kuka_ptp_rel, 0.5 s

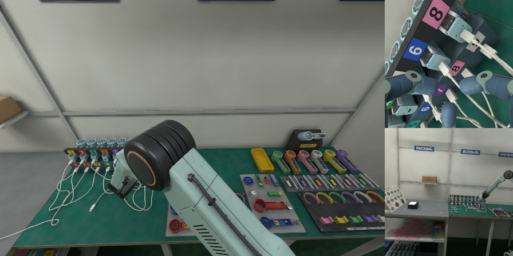R joints -27 42 98 -99 47 -46, 621 145 115, 73 -39 -56, -53 19 -82, 28, tips 0 -22 132, 19 11 133, -19 11 132. Torso joints 266. Base. Camera 51 169 731, 71 -38 -59, -47 -88 0

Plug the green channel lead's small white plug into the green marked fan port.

PTP_REL {A1 -3.52, A2 -1.06, A3 -4.00, A4 20.30, A5 1.93, A6 11.03}
GRIP(28.0)
SET_base({forward -0.3, left 0.1, turn_left 0.04})
